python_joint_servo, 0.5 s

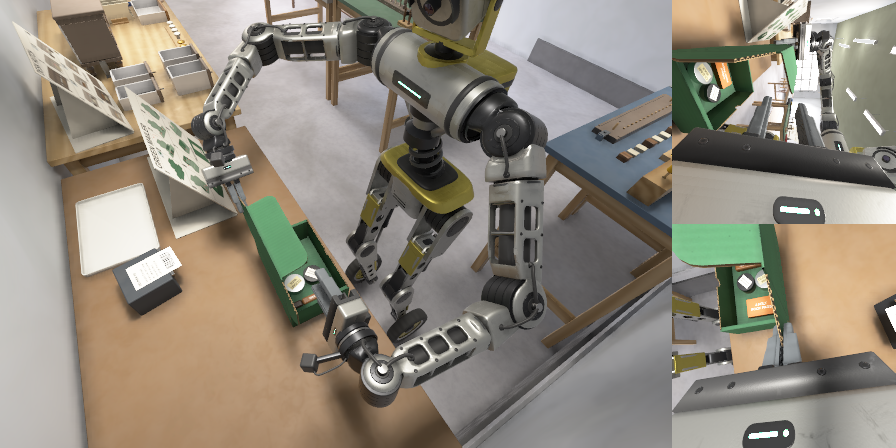R joints 82 43 -99 85 -61 54 -62, 496 -113 173, 0 60 -80, 100 0 0, 2. L joints 29 45 -23 77 -49 87 -10, 448 204 238, -5 -99 -14, -24 -12 96, 34. Torso joints 473. Base. Camera 592 469 806, -34 -52 -79, -85 52 3
right.servo_j([1.439, 0.752, -1.727, 1.477, -1.064, 0.939, -1.086])
right.gripper.move(0.002)
left.servo_j([0.504, 0.781, -0.403, 1.337, -0.856, 1.524, -0.180])
left.gripper.move(0.034)
torso.move(0.473)
base.move(0.000, 0.000, 0.000)

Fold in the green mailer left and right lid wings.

right.servo_j([1.436, 0.750, -1.726, 1.473, -1.060, 0.941, -1.091])
right.gripper.move(0.000)
left.servo_j([0.568, 0.820, -0.373, 1.384, -1.070, 1.561, -0.676])
left.gripper.move(0.039)
